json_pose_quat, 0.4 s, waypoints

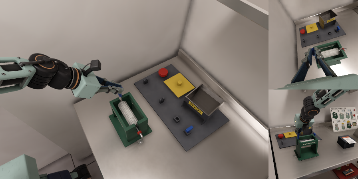R 494 183 212, 67 -1 -74, -1 -100 0, 11. Base. Camera 385 -168 723, 26 50 -83, 86 -50 -3
{"arm": {"position": [0.494, 0.183, 0.212], "rotation": [0.001, 0.934, -0.006, 0.357], "gripper": 0.011}, "base": [0.000, 0.000, 0.000]}

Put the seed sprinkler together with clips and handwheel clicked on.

{"arm": {"position": [0.492, 0.183, 0.204], "rotation": [0.000, 0.935, -0.007, 0.354], "gripper": 0.000}}
